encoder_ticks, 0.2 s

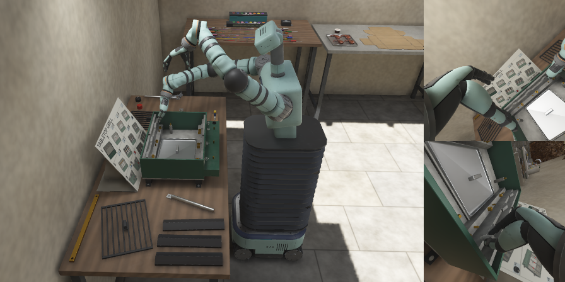R joints 79 36 -59 69 106 -60 -41, 646 -37 142, 41 0 -91, 0 100 0, 1, tips 12 30 104, 13 49 105, 6 38 53. L joints 135 61 -81 87 132 -109 91, 517 129 508, 0 0 -100, -100 0 0, 81, tips 13 10 103, 18 -89 104, 3 -90 105. Torso joints 220. Base. Camera 350 1564 1176, 1 -81 -59, -100 -2 1
2948,2459,1379,2828,3251,1361,1576,1,12,30,104,13,49,105,6,38,53,3586,2746,1130,3040,3548,805,3083,81,13,10,103,18,-89,104,3,-90,105,220,0,0,2048

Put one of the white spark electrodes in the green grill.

2928,2451,1377,2823,3228,1384,1563,0,14,44,99,15,37,100,6,37,54,3586,2746,1130,3040,3549,805,3083,81,13,10,103,18,-89,104,3,-90,105,220,0,0,2048
